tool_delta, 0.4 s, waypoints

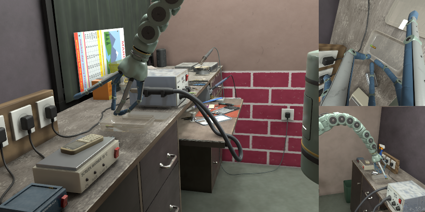R -158 285 1062, -45 88 17, 58 43 -69, 16, tips 0 -15 192, 135 -44 168, 8 11 192, -8 11 191, -136 -44 168. Camera 361, -1 25 97, 100 5 0

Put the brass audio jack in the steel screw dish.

R522484502511497459500t500500499i504499496m500500500r500500500l498499497
